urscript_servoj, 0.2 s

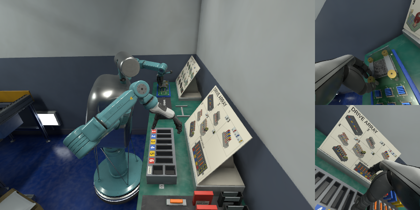R joints 85 119 -21 134 106 -89 47, 339 -419 241, 0 0 -100, 94 -35 0, 96, tips 15 -12 123, 21 106 124, 4 106 125. L joints 135 71 -117 109 72 -114 134, 478 483 65, 0 0 -100, 22 -98 0, 23, tips 15 -28 124, 24 -66 125, 6 -66 125. Torso joints 134. Base. Camera 221 -966 701, 13 85 -52, 99 -17 -3
servoj([1.4770, 2.0688, -0.3741, 2.3394, 1.8481, -1.5474, 0.8130]) # right
rq_move(0) # right
set_thumb([0.015, -0.012, 0.123]) # right
set_index([0.021, 0.106, 0.124]) # right
set_middle([0.004, 0.106, 0.125]) # right
servoj([2.3503, 1.2383, -2.0360, 1.9046, 1.2528, -1.9815, 2.3351]) # left
rq_move(193) # left
set_thumb([0.015, -0.028, 0.124]) # left
set_index([0.024, -0.066, 0.125]) # left
set_middle([0.006, -0.066, 0.125]) # left
set_torso([0.134])
set_base([0.000, 0.000, 0.0000])

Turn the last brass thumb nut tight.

servoj([2.3487, 1.2386, -2.0371, 1.9013, 1.2506, -1.9778, 2.3308]) # left
rq_move(216) # left
set_thumb([0.015, -0.032, 0.124]) # left
set_index([0.024, -0.061, 0.125]) # left
set_middle([0.006, -0.061, 0.125]) # left
